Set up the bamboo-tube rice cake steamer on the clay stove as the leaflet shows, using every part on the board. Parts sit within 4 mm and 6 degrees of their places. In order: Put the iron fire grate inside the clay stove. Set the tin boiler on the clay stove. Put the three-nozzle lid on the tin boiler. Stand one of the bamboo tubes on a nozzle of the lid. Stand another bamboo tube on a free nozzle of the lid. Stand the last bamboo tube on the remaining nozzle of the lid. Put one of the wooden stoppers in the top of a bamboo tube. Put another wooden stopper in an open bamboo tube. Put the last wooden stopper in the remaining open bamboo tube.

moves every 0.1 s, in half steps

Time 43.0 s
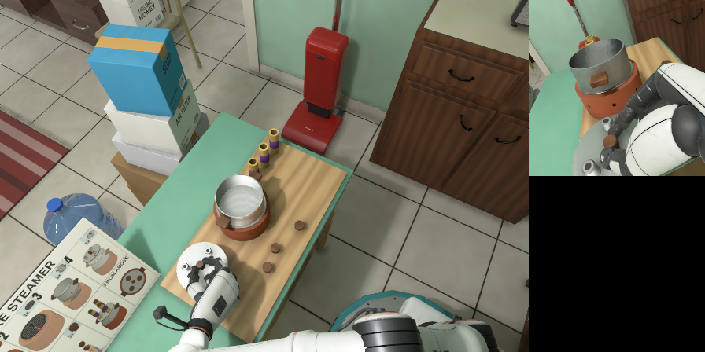C560 R446741323452561563580501560006t520547676i523583678m509564589r486561579l469559572e544665264

R499396537500470500500
R495400544500466500500
R493406549500464500500
R494416552500464500500
R495418553499462502500
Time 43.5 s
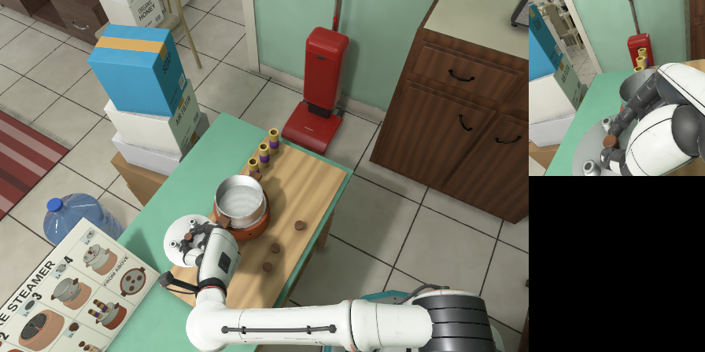C560 R444717335435562544556501583006t520547676i523583678m509564589r486561579l469559572e565651270

R498424552499462502500
R503430552500464500500
R505434551500464500500
R510434551500462500500
R512438550499464502500
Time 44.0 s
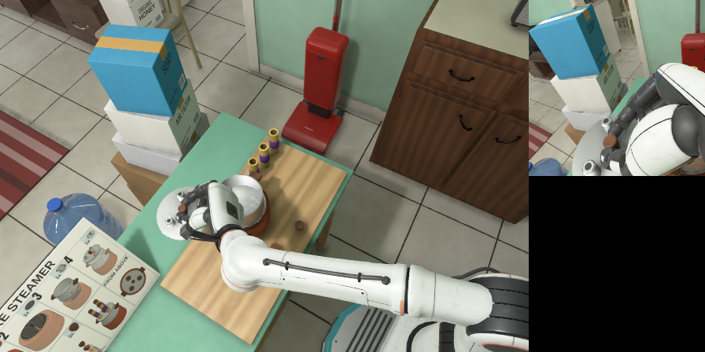C560 R443699347424562518524501597006t520547676i523583678m509564589r486561579l469559572e583644273

R516446547499468502500
R516456542501472503500
R516466536501476503500
R513476528500482500500
R511482523500484500500
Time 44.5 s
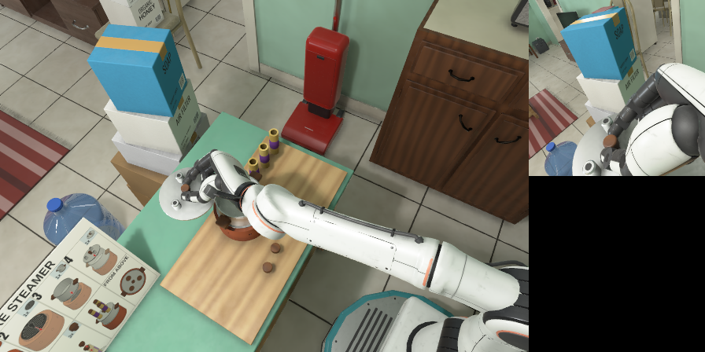C560 R447691355422562500501501600006t520547676i523583678m509564589r486561579l469559572e590643275

R512488521501486503500t505524492
R514492522501488503500
R512498517500490500500
R511500514500490500500
R512504512499490502500
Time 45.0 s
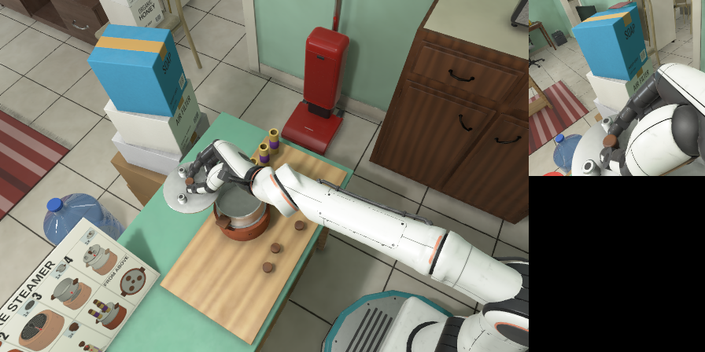C560 R449690360422562491489501599006t521547676i523583678m509564589r486561579l469559572e591643276

R514506513499490502500
R515508511500490500500
R516508509500492500500
R516512508500492500500
R516514508502492501500
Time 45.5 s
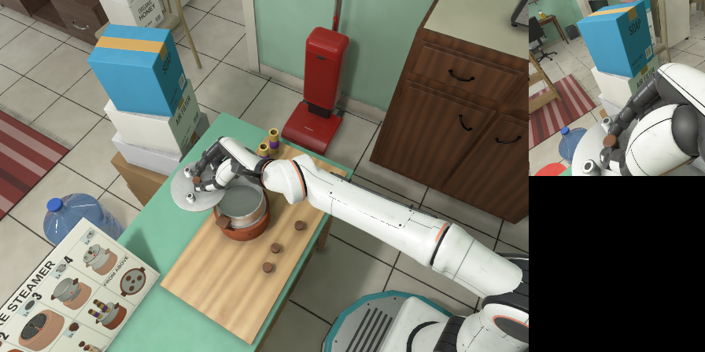C560 R453694362423562484480501598006t521547676i523583678m509564589r486561579l469559572e592643277

R516516508500492500500
R518516508500492500500
R519518507499492502500
R521520507499492502500
R522522510500492500500
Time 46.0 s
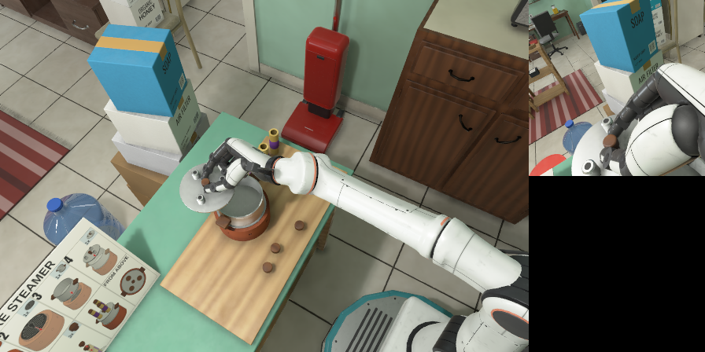C560 R457699364424561478473501596006t521547676i523583678m509564589r486561579l469559572e592643278

R524524511500490500500
R524526509500490500500
R527528513500488500500
R531534514499486502500
R535538516499484502500
